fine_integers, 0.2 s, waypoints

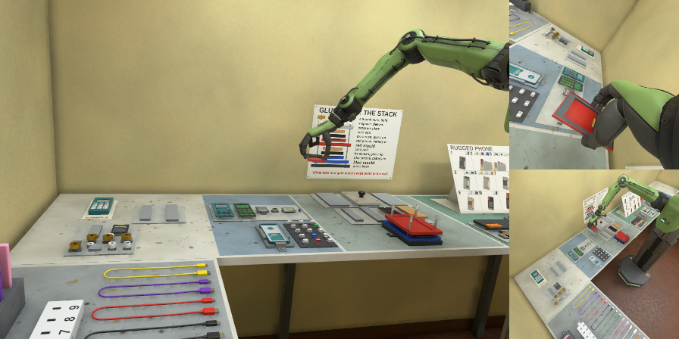R 498 -512 215, 2 0 -100, 100 -9 2, 58, tips 14 9 124, 23 82 125, 6 82 125, -10 43 56. Base. Camera 766 880 478, -3 -97 -23, -100 2 7
49768,-51242,21497,23102,21089,133,5770,1442,932,12422,2316,8201,12519,631,8202,12544,-1043,4323,5599,0,0,0

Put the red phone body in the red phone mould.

49893,-51222,21452,23108,21095,109,4325,1455,2044,12342,2344,7735,12567,620,7591,12454,-1042,4332,5602,-4428,37,-176
